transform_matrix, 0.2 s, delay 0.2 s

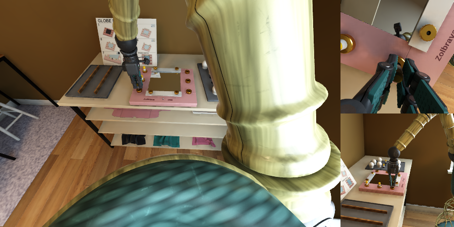R 703 -31 78, 1 0 -100, -97 25 -1, 12. Base. Head -19 52. Camera 121 -25 521, 58 -20 -79, -33 -95 0
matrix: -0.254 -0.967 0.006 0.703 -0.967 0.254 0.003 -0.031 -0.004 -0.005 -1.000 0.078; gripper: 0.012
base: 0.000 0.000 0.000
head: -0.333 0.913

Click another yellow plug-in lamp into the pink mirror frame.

matrix: -0.255 -0.967 0.006 0.703 -0.967 0.255 0.004 -0.031 -0.006 -0.005 -1.000 0.063; gripper: 0.000
head: -0.332 0.913
